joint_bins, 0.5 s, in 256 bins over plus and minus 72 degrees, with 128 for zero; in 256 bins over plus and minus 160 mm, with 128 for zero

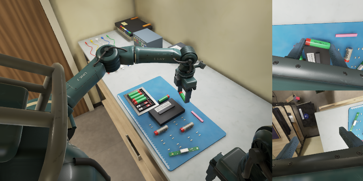R joints 137 50 -106 112 -55 98 -120, 363 -205 239, 0 0 -100, 0 100 0, 110. L joints 104 25 -111 59 -71 84 16, 600 201 72, 1 -1 -100, -26 -96 0, 64. Torso joints 316. Base. Camera 190 -206 634, 29 68 -68, 87 -48 -10

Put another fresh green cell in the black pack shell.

128 128 128 128 128 128 128 255 137 158 129 172 119 126 89 125 128 128 128 128
